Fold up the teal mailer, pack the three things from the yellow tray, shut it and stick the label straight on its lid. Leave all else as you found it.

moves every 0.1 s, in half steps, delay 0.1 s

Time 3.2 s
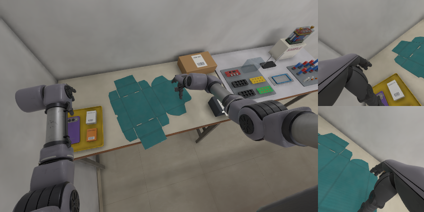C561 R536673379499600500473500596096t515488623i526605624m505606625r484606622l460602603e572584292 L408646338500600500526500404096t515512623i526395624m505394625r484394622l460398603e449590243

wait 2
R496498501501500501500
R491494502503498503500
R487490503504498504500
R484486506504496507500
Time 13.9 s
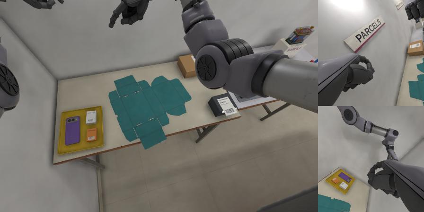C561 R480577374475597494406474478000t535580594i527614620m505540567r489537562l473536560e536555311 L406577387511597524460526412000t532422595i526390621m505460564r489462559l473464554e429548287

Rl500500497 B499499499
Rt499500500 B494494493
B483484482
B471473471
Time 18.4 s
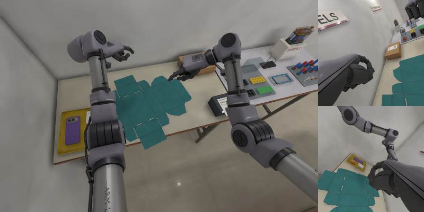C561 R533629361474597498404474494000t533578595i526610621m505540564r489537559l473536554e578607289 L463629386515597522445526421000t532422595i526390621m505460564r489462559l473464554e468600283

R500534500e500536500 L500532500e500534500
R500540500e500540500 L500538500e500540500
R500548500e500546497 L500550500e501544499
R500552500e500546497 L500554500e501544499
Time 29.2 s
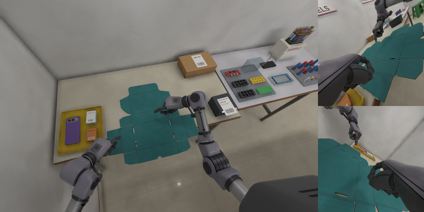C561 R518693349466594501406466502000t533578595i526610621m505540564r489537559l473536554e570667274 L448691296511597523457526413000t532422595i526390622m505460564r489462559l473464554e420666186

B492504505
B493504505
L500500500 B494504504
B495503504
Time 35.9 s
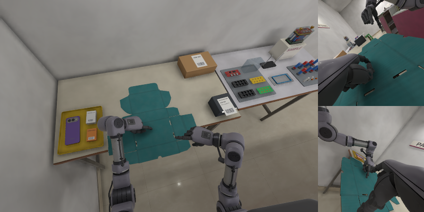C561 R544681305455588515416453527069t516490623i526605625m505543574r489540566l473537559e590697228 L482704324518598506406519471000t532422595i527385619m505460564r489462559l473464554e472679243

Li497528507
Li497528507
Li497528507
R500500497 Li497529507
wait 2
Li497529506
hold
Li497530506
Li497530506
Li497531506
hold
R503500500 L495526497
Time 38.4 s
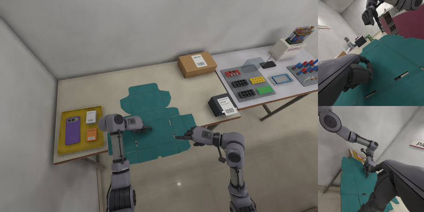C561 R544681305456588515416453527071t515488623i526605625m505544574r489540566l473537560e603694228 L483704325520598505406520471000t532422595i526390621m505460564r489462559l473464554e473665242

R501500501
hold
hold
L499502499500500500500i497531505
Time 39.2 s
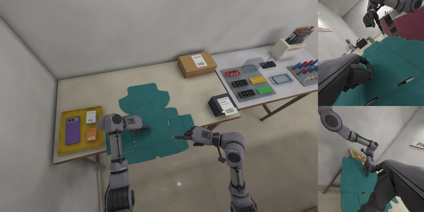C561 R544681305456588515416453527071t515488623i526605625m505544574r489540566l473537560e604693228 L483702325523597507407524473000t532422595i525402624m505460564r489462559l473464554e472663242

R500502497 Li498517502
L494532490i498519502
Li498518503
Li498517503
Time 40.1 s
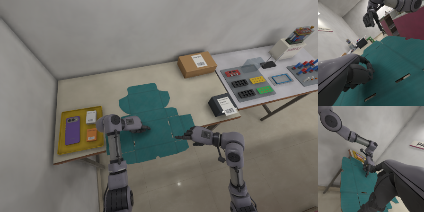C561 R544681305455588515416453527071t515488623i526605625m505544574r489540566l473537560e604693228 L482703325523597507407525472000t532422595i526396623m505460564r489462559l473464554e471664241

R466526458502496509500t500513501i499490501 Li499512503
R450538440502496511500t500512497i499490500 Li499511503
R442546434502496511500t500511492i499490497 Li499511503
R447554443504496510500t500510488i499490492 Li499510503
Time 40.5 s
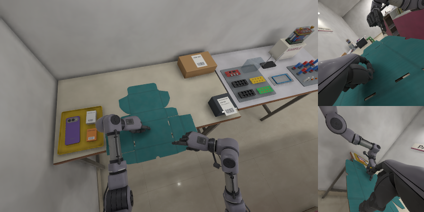C561 R536686298450585515418448525051t515503624i525593626m505544574r489540566l473537560e596697218 L481703325523597507407524472000t532422595i526395623m505460564r489462559l473464554e471664241

R460564458502498509500t500510487i499491488
R478566482501502504500t500504493i500491487 Li499511503
R491562502500504500500t500504496i500496493 Li499511503
R494538521t500503499i500496497
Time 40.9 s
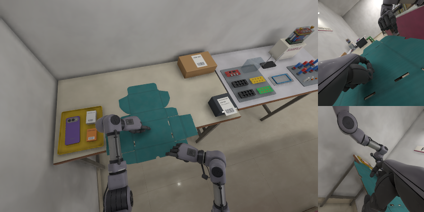C561 R526699289445582516421442523031t515515610i524579613m505544574r489540566l473537560e583699203 L481703325523597507407524472000t532422595i526393623m505460564r489462559l473464554e471664241

R492510531t500502499i500499500 Li499510502
R491478529500500497500t500509498i499491497m500500497r500500498l500500498
R490458522499498496500t500501499i500499499m500500499r500501500l500501500 Li499508502
R490446519498496494500m500500501r500500501l500500501 Li499506502
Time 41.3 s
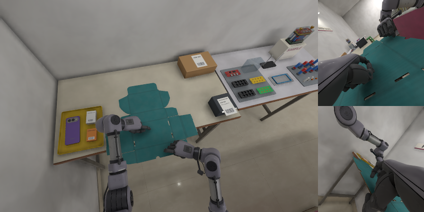C561 R524702295446582516421443523025t516519608i523574610m505544574r489540566l473537559e580699208 L481703325523597507407524472000t532422595i526394622m505460564r489462559l473464554e471664241

R486442526498496494500t499500500i500503501r500500501l500500501
R482448537499496493500t498503500m500500501 Li500505502
R479460545499494493500
R477472552501488492500t497504499 Li500505502
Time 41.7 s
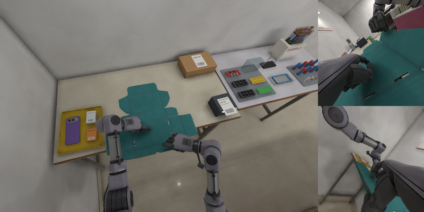C561 R522691301449585514418447522028t517516609i523575610m505544574r489540566l473538560e574696218 L481704325523597507407524471000t532422595i526392622m505460564r489462559l473464554e471664241

R478486557502480490500 L507522493
R482504556506474489500t497505499 Li500505502
R486518547513472491500t496506499
R491524529512480495500
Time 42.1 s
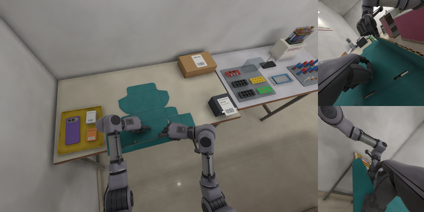C561 R517688313454588509412453510027t517517608i523575610m505544574r489540566l473538560e571689235 L481704325522597507407524471000t532422595i526390622m505460564r489462559l473464554e471664241

R498526515509488498500 Li500506502
R500520506
R500514500501498499500
Rt496500501
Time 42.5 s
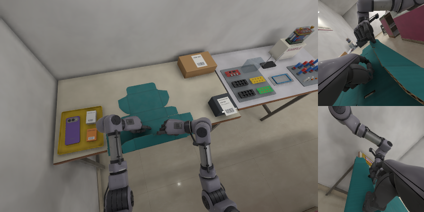C561 R515691317456589510410456498023t516521608i523575610m505544574r489540566l473538560e571686241 L482704325522597507407523471000t532422595i526390621m505460564r489462559l473464554e471664241

Rt496499501
R500512500
Rt496498501
Rt496497501
Rt495497502
Rt495497502
Rt495496502
hold
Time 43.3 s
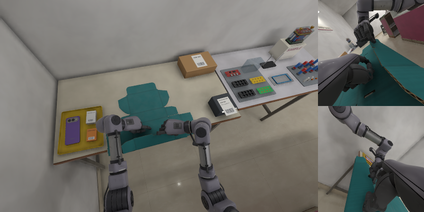C561 R515692317456589510410456498023t516520607i523575610m505544574r489540566l473538560e570686241 L481704325522597507407523471000t532422595i527389621m505460564r489462559l473464554e471664241

Rt495496502 Li499507502
Rt495495502
hold
Rt494495502
Rt494494502 Li499508503
Rt494494503
Li499509503
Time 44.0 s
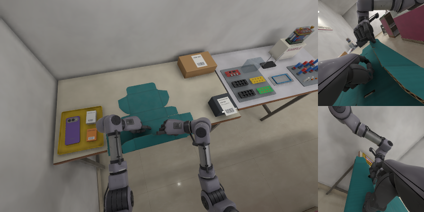C561 R515692317456589510410456498024t516520608i523575610m505544574r489540566l473538560e570686241 L481704325522597507407523471000t532422595i527389621m505460564r489462559l473464554e471664241

hold
hold
Rt494493502
Li499509503
hold
Rt494493503 Li499510504
hold
hold
Rt494492502
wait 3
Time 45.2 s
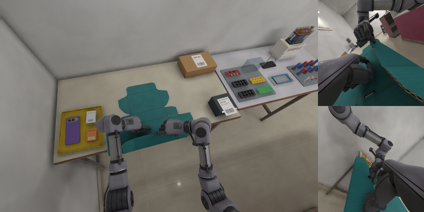C561 R515691317456589510410456498025t516519608i523575610m505544574r489540566l473538560e570686241 L481704325522597507407523471000t532422595i526390621m505460564r489462559l473464554e471664241

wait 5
Rt493492502
hold
hold
hold
hold
Rt494491502
hold
hold
R513490502500496500500
R525464507499496499500 Li499510503
R537450526495498494500t496495500
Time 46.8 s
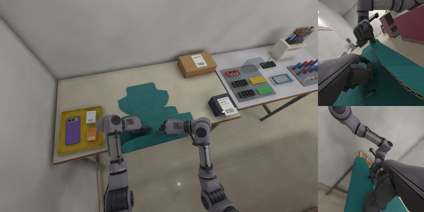C561 R515690317457590510410457497028t514516610i523575610m505544574r489540566l473538560e570685242 L481704325522597507407523471000t532422595i527389621m505460564r489462559l473464554e471664241

R544448547488502489500t499499499
R550468568485508486500t501502499
R550490584485512484500t504506499
R543516588490516482500t505506499
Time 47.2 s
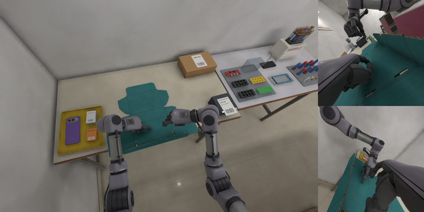C561 R524680328464593504407463502032t511512610i523575610m505544574r489540566l473538560e576677255 L482704325522597507407523471000t532422595i527389621m505460564r489462559l473464554e471664241

R537536590495520483500
R534548587500522484500t502502499
R532546581500522484500 Li499511503
R528540571499520487500t500501500
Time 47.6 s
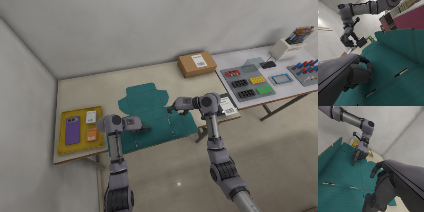C561 R533686348475597503405475517026t515518609i523574610m505544574r489540566l473538560e577664267 L482704325522597507407523471000t532422595i527389621m505460564r489462559l473464554e471664241

R524530554501514489500
R514518528 Li499512504
hold
hold
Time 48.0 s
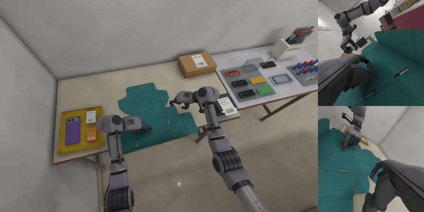C561 R538692360483598504405482526026t515518609i523574610m505544574r489540566l473538560e576652274 L482704325522597507407523471000t532422595i527389621m505460564r489462559l473464554e471664241

hold
R502504496
hold
R500506494 Li499513504
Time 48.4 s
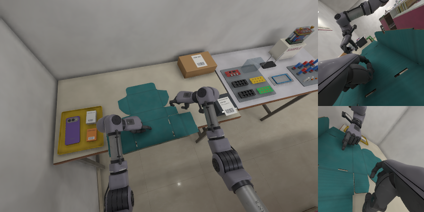C561 R538692360483598505405483526026t515518609i523574610m505544574r489540566l473538560e576653274 L482704325522597507407523471000t532422595i527389621m505460564r489462559l473464554e471664241

R499506496 Li499513505
R499506496
hold
Li499512504
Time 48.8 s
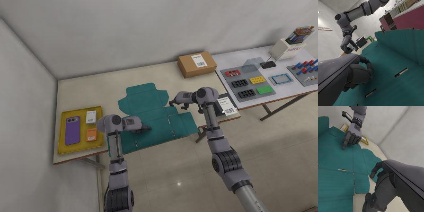C561 R537693360483598505405483526026t515518609i523574610m505544574r489540566l473538560e576653274 L482704325522597507407523471000t532422595i527389621m505460564r489462559l473464554e471664241

Li499513504
R501506499
R494524505504496502500
R487538512510494502500
R488540508507494502500 Li499511503
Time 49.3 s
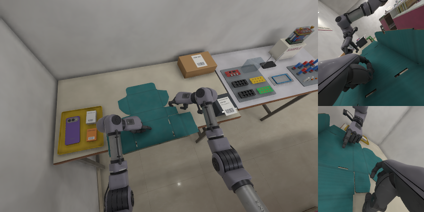C561 R536696361482598507405481524026t515518609i523574610m505544574r489540566l473538560e576652275 L482704325522597507407524472000t532422595i526390622m505460564r489462559l473464554e471664241

R492534499
R486520493 Li499512503
R478504490
R481484490495500497500 Li499512504
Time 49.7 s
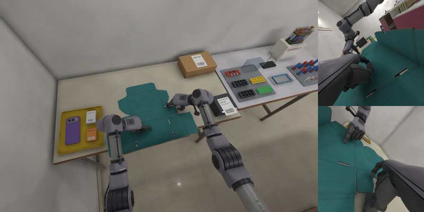C561 R533701362482598509404480522026t515518608i523574610m505544574r489540566l473538560e574647276 L482704325522597507407523472000t532422595i526390621m505460564r489462559l473464554e471664241

R486466491490500498500
R482454492493498501500
R472452487499494501500t503504499
R463458482503492503500
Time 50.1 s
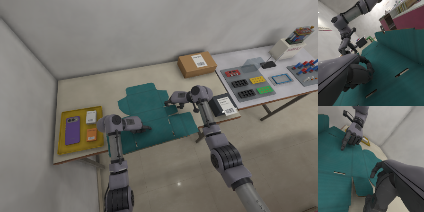C561 R530693361483598505404482521028t514516609i523574610m505544574r489540566l473538560e572645277 L482704325523597507407524472000t532422595i526390621m505460564r489462559l473464554e471664241

R457466479504492504500t503505499
R450476477508490506500t503505499
R446486475511486509500t503505500
R446498473511486509500 Li499512503
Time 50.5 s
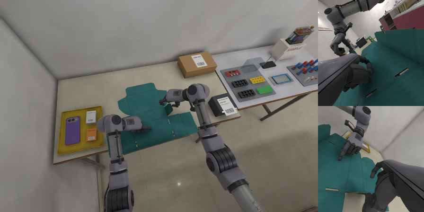C561 R520685358479597509403478513025t516519607i523574610m505544574r489540566l473538560e568648275 L482704325523597507407524472000t532422595i526390621m505460564r489462559l473464554e471664241

R449508473511486509500
R451518474511486512500
R457526479509486513500t500498502
R468536482508486515500t500497502
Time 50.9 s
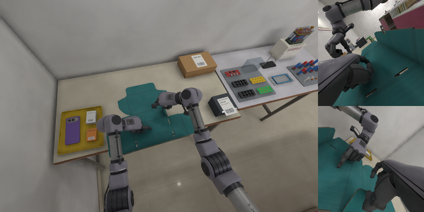C561 R509686354471595514405470500022t517522608i523574610m505544574r489540566l473538560e564652271 L482704325522597507407523472000t532422595i527389621m505460564r489462559l473464554e471664241

R478542487506488513500t499497501 Li499513504
R485546489503490513500
R488542492503490513500t499498500
R495522494t499498500
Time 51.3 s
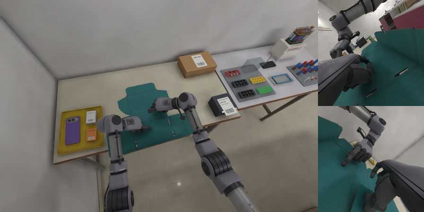C561 R503695351460590515409461490024t516520609i523574610m505544574r489540566l473538560e564651272 L482704325522597507407523472000t532422595i527389621m505460564r489462559l473464554e471664241

R499502496
R502474496500502494500
R507448496499502487500 Li499513505
R520436493497504484500
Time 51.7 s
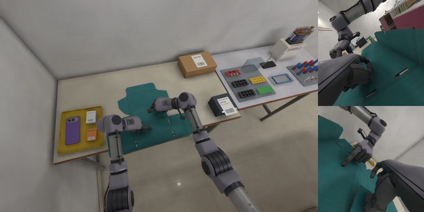C561 R503692351461591516408462489026t515518609i523574610m505544574r489540566l473538560e564650272 L482704325522597507407523472000t532422595i526390621m505460564r489462559l473464554e471664241

R539434490494506487500
R568446483489508491500t500501500 Li499513504
R589454480485508495500 Li499514504
R596458476482508495500
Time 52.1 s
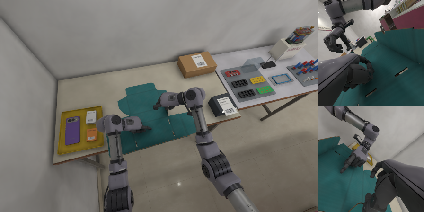C561 R514679349469594512405470496026t515518609i523574610m505544574r489540566l473538560e565655270 L482704325522597507407524472000t532422595i526389622m505460564r489462559l473464554e471664241

R592460477483508496500 Li499512504
R576468481485506498500 Li499512503
R555476486487504498500
R530488492
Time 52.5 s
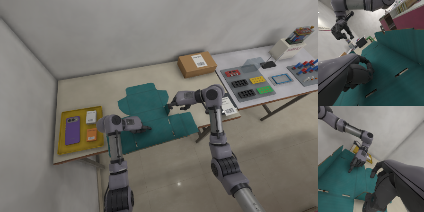C561 R532670345472596503404472505025t515519609i523574610m505544574r489540566l473538560e577659271 L482704325523597507407524472000t532422595i526390621m505460564r489462559l473464554e471664241

hold
hold
hold
hold
hold
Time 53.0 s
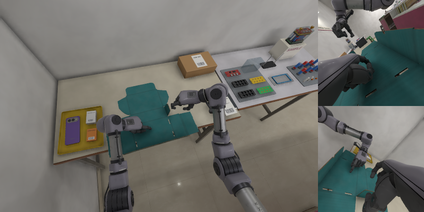C561 R534669345473596502404473505025t515519609i523574610m505544574r489540566l473538560e579659271 L482704325522597507407524472000t532422595i526390621m505460564r489462559l473464554e471664241

hold
R500500497
Li499513504
hold
R503502497
hold
Rt500499501i500501503
Rt500495508i501508510
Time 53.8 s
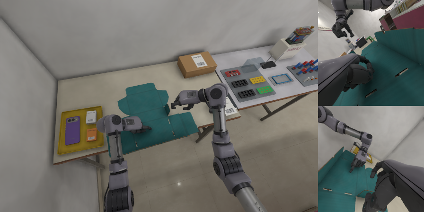C561 R534669345473596502404473505025t515519609i523575610m505544574r489540566l473538560e579659271 L482704325522597507407524472000t532422595i526390621m505460564r489462559l473464554e471664241

Rt499484514i501519515
Rt500476513i502525511
Rt500476505i502520503
Ri501509499
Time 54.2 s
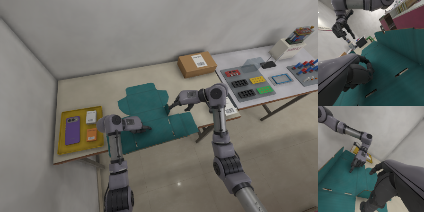C561 R534669345473596502404473505059t515498624i525600626m505544574r489540566l473538560e579659271 L482704325522597507407524472000t532422595i526390621m505460564r489462559l473464554e471664241

hold
hold
Rt500499500
Li499513505
hold
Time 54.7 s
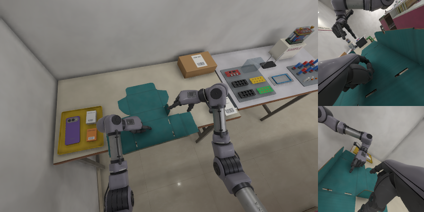C561 R534669345473596502404473505070t515488623i526602625m505544574r489540566l473538560e579659271 L482704325522597507407524472000t532422595i526390621m505460564r489462559l473464554e471664241

hold
Li499512504
R503502495t500506501i500499500
R521504479t500510501i499496500
R545506460t500512501i499494500
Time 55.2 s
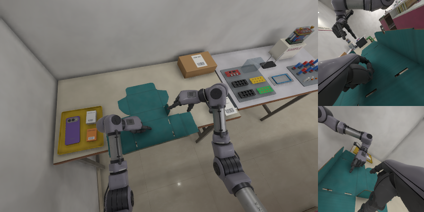C561 R534669345473596502404473505068t515489623i525601626m505544574r489540566l473538560e579659271 L482704325523597507407524472000t532422595i526389622m505460564r489462559l473464554e471664241

R564508446t500511501i499494499
R572508434t500511500 Li499512503
R566514423501500501500t500511500i499494499
R554522413504500502500t500505500i499492500
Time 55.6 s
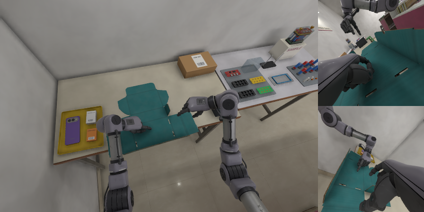C561 R547670334473596502404473506048t515504625i525592626m505544574r489540566l473538560e591669265 L482704325523597507407524472000t532422595i526390622m505460564r489462559l473464554e471664241

R540528406507500502500t500504500i499490500 Li499513503
R529534405508500501500t500503500i500498500
R519546419507498502500t501515499i499489499m500500498r500500498l500500498
R511558440504498502500t500499500i500498500m500500499r500500499l500499500 Li499514504
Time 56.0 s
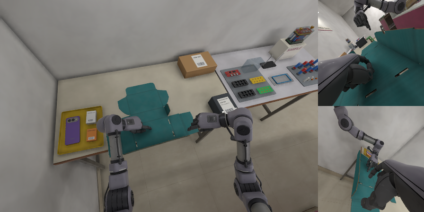C561 R556676315472596508404472504037t515511624i524583626m505544574r489540566l473538560e609681248 L482704325523597507407524472000t532422595i526390621m505460564r489462559l473464554e471664241

R503568473t500499500i500497500m500500501r500500501l500500501
R497568503i500502500m500500501r500500501l500500501 Li499514504
R488548529500498500500t500499500 Li499515504
R482520546
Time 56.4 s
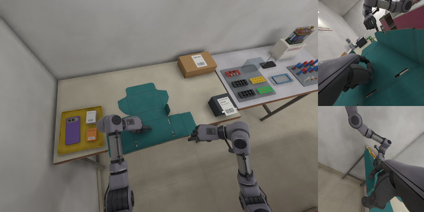C561 R557689309472595510404471503032t515514624i523579626m505543574r489540566l473537560e613687237 L482704325523597507407524471000t532422595i526390621m505460564r489462559l473464554e471664241

R474502552501494499500
R467494548501492499500
R457490538500492500500 Li499515505
R449490524499492499500i500502500 Li499514505
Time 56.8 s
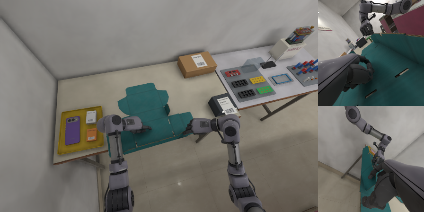C561 R551691320471595509404471499032t515514624i523578625m505544574r489540566l473537560e600685246 L482704325523597507407524472000t532422595i526390621m505460564r489462559l473464554e471664241

R443490505500492497500 Li499515505
R438492488501492499500i501505500 Li499514504
R447498467501492499500
R457502455501492499500
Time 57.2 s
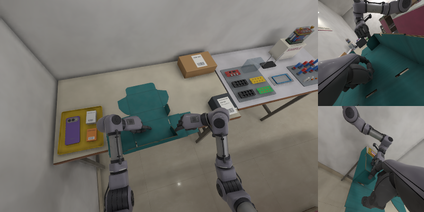C561 R539689322471596507404472492032t515513624i523578625m505544574r489540566l473537560e586682251 L482704325523597507407524472000t532422595i526390622m505460564r489462559l473464554e471664241

R466508450500492500500i500503501
R477514453499494499500 Li499513504
R489510467
R497506481
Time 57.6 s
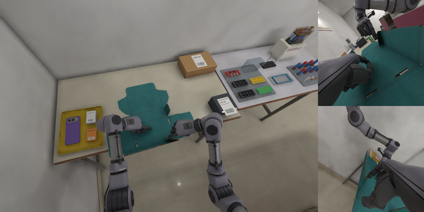C561 R531690313472596507405473487034t515513624i524581626m505544574r489540566l473537560e578685245 L482704325523597507407524472000t532422595i526390622m505460564r489462559l473464554e471664241

Ri500500499
R500504494 Li499514504
Ri500499500
R502500493i500499500
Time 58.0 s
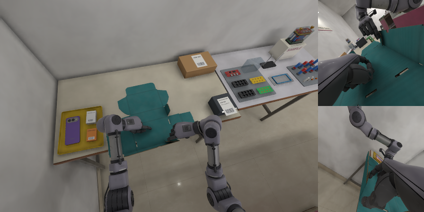C561 R530691311472596506405473487034t515513624i524581625m505544574r489540566l473537560e577686243 L482704325523597507407524472000t532422595i526390622m505460564r489462559l473464554e471664241

R506484489
R511464488500502500500
R513452488500504500500 Li499513503
R515450487499504501500
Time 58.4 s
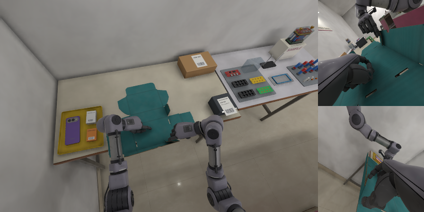C561 R531687310472596507405473487033t515513624i523580625m505544574r489540566l473537560e577686243 L482704325523597507407524472000t532422595i526390622m505460564r489462559l473464554e471664241

R526456490495508507500
R539466495493514514500
R548480500492518518500 Li499514504
R549492502492518521500 Li499514504
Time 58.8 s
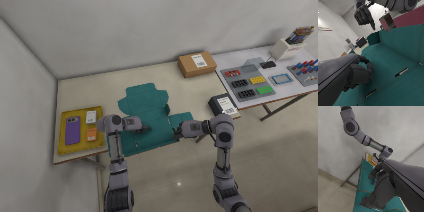C561 R537677309468594507405468495033t515513624i523580625m505544574r489540566l473537560e587686245 L482704325522597507407523472000t532422595i526390621m505460564r489462559l473464554e471664241

R548496503492518521500 Li499515504
R542498503492516518500
R527500500495510512500
Li499515505
